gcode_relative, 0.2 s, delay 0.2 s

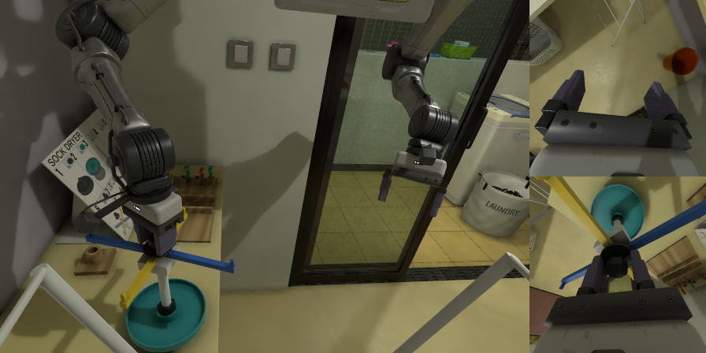R 410 -275 243, 0 0 -100, -37 -93 0, 40. L 196 198 274, 48 -12 -87, -42 -90 -11, 94. Base. Camera 777 -31 645, -84 -13 -53, -20 98 8

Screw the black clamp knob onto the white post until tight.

T1 G91 G1 X0.0 Y0.0 Z0.0 A0.0 B0.0 C0.0 S18.0
